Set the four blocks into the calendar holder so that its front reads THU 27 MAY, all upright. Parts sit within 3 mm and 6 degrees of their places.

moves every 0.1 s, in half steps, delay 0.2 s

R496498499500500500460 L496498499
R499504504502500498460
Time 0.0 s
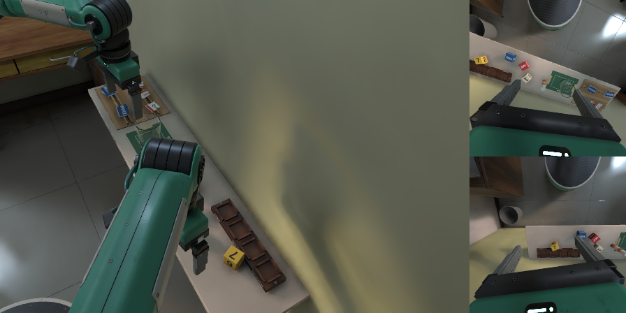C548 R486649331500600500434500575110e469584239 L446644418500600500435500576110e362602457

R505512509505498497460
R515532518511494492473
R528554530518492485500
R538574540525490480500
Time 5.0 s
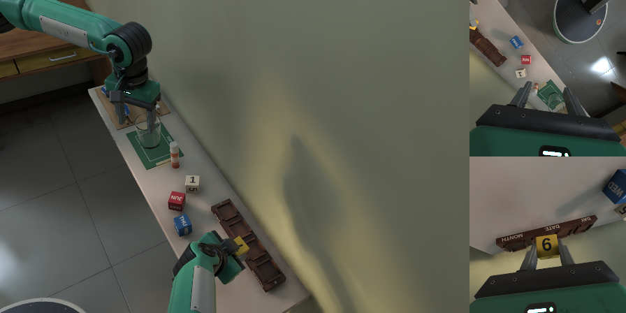C548 R517707362542571556439477576039e490614254 L454657411494600497403495524066e372604451

R505486505528554532500e502488516 L524548473503432507500
R507488507530552531500e503488521 L525546471503432507500
R507488505530552531500e503486523 L525546471505434507500
R507490505529554533500e503490519 L525548471505434509500
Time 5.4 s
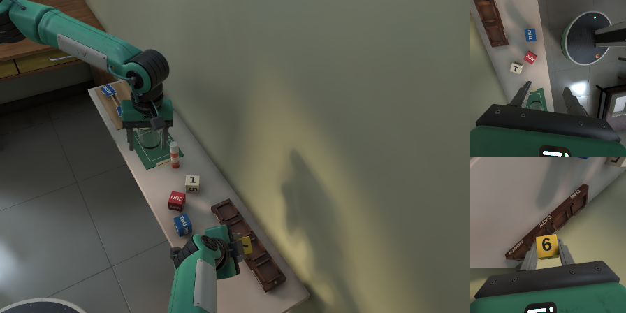C548 R519704363545572553482449584039e490613256 L460668404490599495404489472066e380606445

R507490505530554531500e503492521 L525548469505432509500
R507492505530552529500e503492523 L525546471507432507500
R507492505532552529500e503494523 L525546471509434507500
R507494505532554529500e504498517 L525546471507434509500
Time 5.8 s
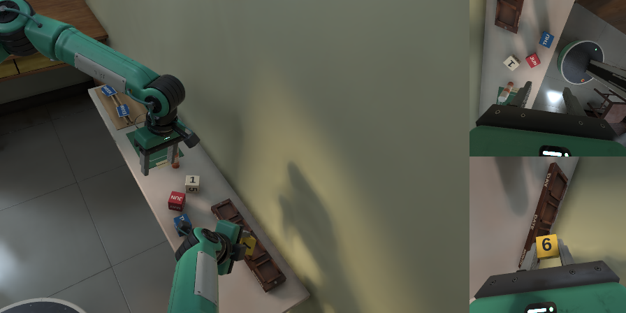C548 R521702364549572550528433568039e490611259 L466679398486599493431485429066e388610438

R507496505532554529500e504500515 L525546471507434509500
R507496505532554529500e504498517 L525546471508432511500
R507496505534554527500e503490523 L525546469510432512500
R507498505534554527500e503492521 L525546469511434510500
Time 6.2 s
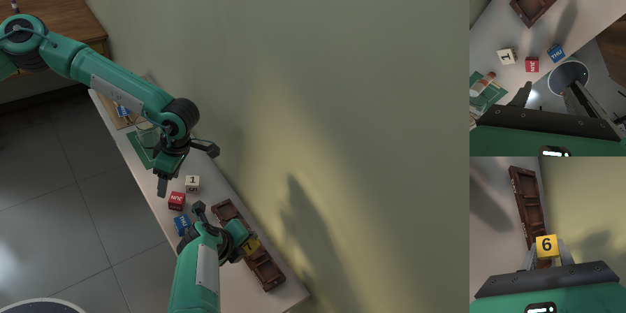C548 R524702365552571547565431532039e491610262 L472689391483598491476486404066e396615430

R507498505535552525500e505502523 L522546473511438510500
R505500505535554525500e505502521 L520544477511446510500
R507500505535554525500e505504519 L513534482507462507500
R507502505537552526500e505508521 L507524491506476503500
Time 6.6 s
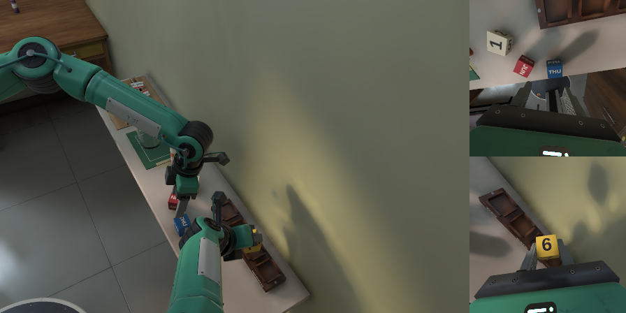C548 R526702366555571544582445486039e491609266 L478700385479597488526494404066e404622419

R505504505537552524500e503502519 L503514496502488500500
R505504505537552524500e505510519 L498506498500496500500
R508506503533550521500e505512519
R506510503530544517500e506510517
